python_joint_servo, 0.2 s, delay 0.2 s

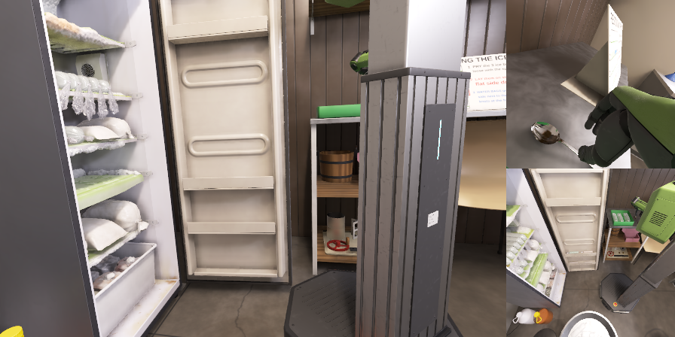R joints 16 45 71 -102 112, 394 -621 946, 5 -17 -98, -62 -77 10, 27, tips 15 26 124, 21 68 125, 4 67 125, -12 68 122. Torso joints 813. Base. Camera -476 668 882, 85 -50 -19, -51 -86 -5
arm.servo_j([0.285, 0.789, 1.233, -1.784, 1.956])
arm.gripper.move(0.027)
arm.move_thumb(0.015, 0.026, 0.124)
arm.move_index(0.021, 0.068, 0.125)
arm.move_middle(0.004, 0.067, 0.125)
arm.move_ring(-0.012, 0.068, 0.122)
torso.move(0.813)
base.move(0.000, 0.000, 0.000)

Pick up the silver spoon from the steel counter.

arm.servo_j([0.398, 0.771, 1.073, -1.846, 2.012])
arm.gripper.move(0.026)
